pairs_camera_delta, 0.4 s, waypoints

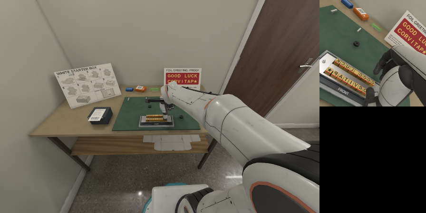R 30 54 734, 0 77 63, -1 -63 77, 24, tips 23 34 157, 24 97 156, 9 62 104, -14 57 93, -30 56 84. Base. Head -3 40. Camera 590, 0 -77 -64

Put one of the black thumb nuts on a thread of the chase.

position x=+97 y=-9 z=+13 rotation rx=+0.7 ry=+1.6 rz=+0.8 grip=+1 thumb thumb_x=+0 thumb_y=+0 thumb_z=-2 index index_x=-1 index_y=+2 index_z=+0 middle middle_x=+0 middle_y=+0 middle_z=+1 ring ring_x=+0 ring_y=+0 ring_z=+1 little little_x=+0 little_y=+0 little_z=+1 | base forward=+0 left=+0 turn_left=+0.0
